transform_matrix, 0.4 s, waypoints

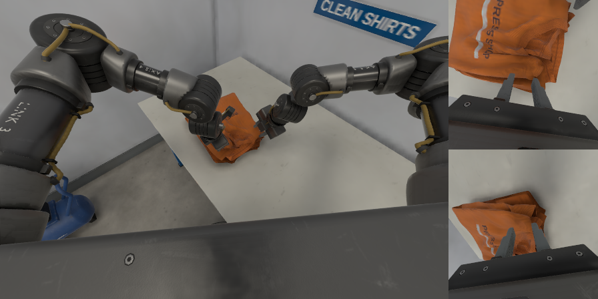R 525 -189 124, 37 18 -91, -81 -42 -41, 35. L 481 -15 138, 38 -16 -91, -84 -48 -26, 36. Base. Head -5 58. Camera 119 -5 645, 53 -5 -85, -9 -100 0
right matrix: 0.455 -0.811 0.368 0.525 -0.891 -0.416 0.184 -0.189 0.004 -0.412 -0.911 0.124; gripper: 0.035
left matrix: 0.396 -0.837 0.377 0.481 -0.862 -0.480 -0.160 -0.015 0.315 -0.261 -0.912 0.138; gripper: 0.036
base: 0.000 0.000 0.000
head: -0.087 1.013

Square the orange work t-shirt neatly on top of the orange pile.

right matrix: 0.454 -0.808 0.375 0.525 -0.891 -0.414 0.187 -0.191 0.004 -0.419 -0.908 0.123
left matrix: 0.368 -0.857 0.360 0.474 -0.881 -0.446 -0.161 -0.019 0.299 -0.258 -0.919 0.136
